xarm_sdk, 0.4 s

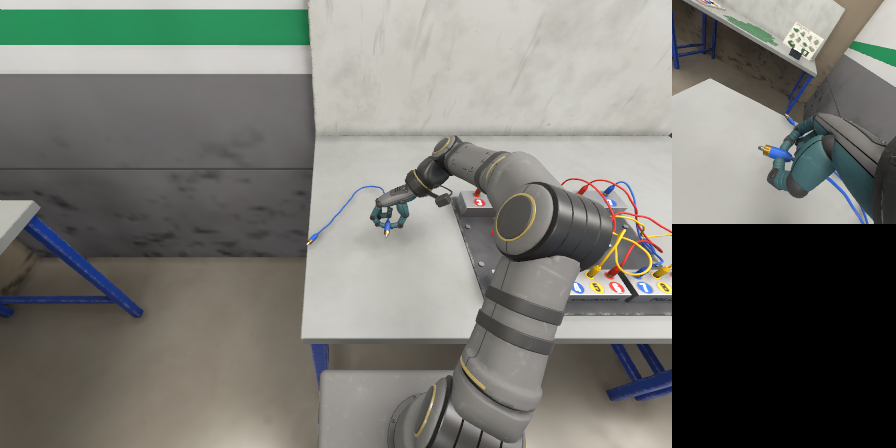R 477 40 89, -28 6 -96, 19 98 0, 4, tips 15 26 90, 16 47 92, 6 38 53. Base. Head 0 50. Camera 17 158 652, 64 0 -77, 0 -100 0
arm.set_servo_cartesian([477.4, 39.7, 89.1, 179.8, -16.9, 169.2])
arm.set_gripper_position(39)
arm.move_thumb(14.5, 26.4, 90.3)
arm.move_index(15.9, 47.4, 91.9)
arm.move_middle(5.6, 37.9, 53.0)
base.move(0.0, 0.0, 0.0)
head.move(0.0, 50.0)

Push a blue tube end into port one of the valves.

arm.set_servo_cartesian([503.5, 43.8, 120.0, 179.0, 10.5, 156.3])
arm.set_gripper_position(0)
arm.move_thumb(15.5, 32.6, 88.2)
arm.move_index(16.8, 41.2, 88.5)
arm.move_middle(5.6, 37.9, 52.9)
base.move(-0.1, 0.1, 0.0)
